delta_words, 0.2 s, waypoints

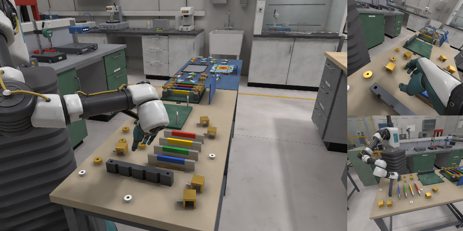R -136 441 705, -39 91 12, 10 -9 99, 45, tips 15 29 125, 21 94 125, 4 84 125, -12 76 121, -27 66 110. Base. Camera 1381, -1 43 90, 100 1 0

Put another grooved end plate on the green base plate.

R right 6 down 12 near 50 ccw 11 tipleft 1t500501500r501500500l500500500 B500500500
